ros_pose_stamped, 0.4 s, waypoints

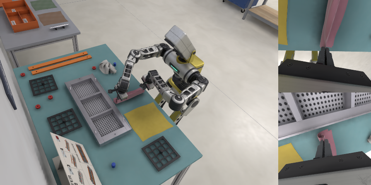R 545 -67 70, -1 -32 -95, 1 -95 32, 3. L 318 -63 69, 1 -33 -94, 1 -94 33, 3. Base. Camera 1080 845 1267, -43 -54 -73, -84 54 9
right_pose: {position: {x: 0.5448, y: -0.0667, z: 0.0703}, orientation: {x: 0.986, y: 0.003, z: -0.005, w: 0.164}}
right_gripper: {position: 0.0030}
left_pose: {position: {x: 0.3177, y: -0.0633, z: 0.0688}, orientation: {x: 0.986, y: 0.004, z: 0.004, w: 0.167}}
left_gripper: {position: 0.0027}
base: {forward: 0.0000, left: 0.0000, turn_left: 0.000}

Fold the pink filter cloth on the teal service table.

right_pose: {position: {x: 0.5445, y: -0.0427, z: 0.0501}, orientation: {x: 0.978, y: 0.001, z: -0.002, w: 0.208}}
right_gripper: {position: 0.0027}
left_pose: {position: {x: 0.3166, y: -0.0396, z: 0.0486}, orientation: {x: 0.978, y: 0.004, z: 0.000, w: 0.207}}
left_gripper: {position: 0.0032}
